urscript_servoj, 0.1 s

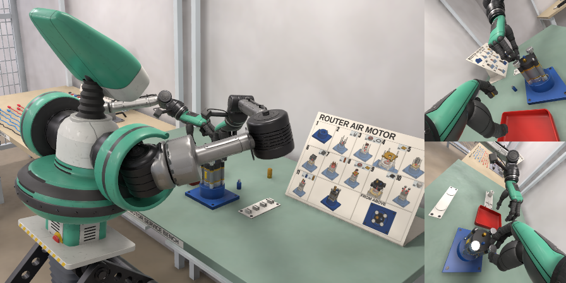R joints 118 40 -105 103 109 -50 -9, 495 -19 152, -1 -2 -100, 39 92 -2, 13, tips 14 33 124, 24 61 125, 6 61 124, -9 40 58, -21 40 53. L joints 77 58 -67 93 116 -50 -47, 567 144 122, 15 -31 -94, -37 87 -34, 68, tips 15 -5 125, 24 -88 125, 6 -88 125, -10 -40 66, -22 -39 60. Torso joints 228. Base. Camera -512 -1039 722, 64 68 -34, 73 -68 1
servoj([2.0564, 0.6972, -1.8243, 1.7914, 1.9066, -0.8661, -0.1530]) # right
rq_move(221) # right
set_thumb([0.014, 0.033, 0.124]) # right
set_index([0.024, 0.061, 0.125]) # right
set_middle([0.006, 0.061, 0.124]) # right
set_ring([-0.009, 0.040, 0.058]) # right
set_little([-0.021, 0.040, 0.053]) # right
servoj([1.3446, 1.0038, -1.1618, 1.6239, 2.0305, -0.8754, -0.8165]) # left
rq_move(74) # left
set_thumb([0.015, -0.005, 0.125]) # left
set_index([0.024, -0.088, 0.125]) # left
set_middle([0.006, -0.088, 0.125]) # left
set_ring([-0.010, -0.040, 0.066]) # left
set_little([-0.022, -0.039, 0.060]) # left
set_torso([0.228])
set_base([0.000, 0.000, 0.0000])

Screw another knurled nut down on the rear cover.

servoj([2.2224, 0.6717, -1.9789, 1.9202, 1.6307, -0.7889, 0.4843]) # right
rq_move(254) # right
set_thumb([0.017, 0.052, 0.118]) # right
set_index([0.022, 0.053, 0.123]) # right
set_middle([0.006, 0.054, 0.121]) # right
set_ring([-0.010, 0.040, 0.057]) # right
set_little([-0.021, 0.041, 0.051]) # right
servoj([1.3463, 1.0046, -1.1612, 1.6239, 2.0305, -0.8767, -0.8159]) # left
set_thumb([0.015, -0.004, 0.125]) # left
set_little([-0.021, -0.039, 0.060]) # left
set_torso([0.227])
set_base([0.000, 0.000, 0.0001])
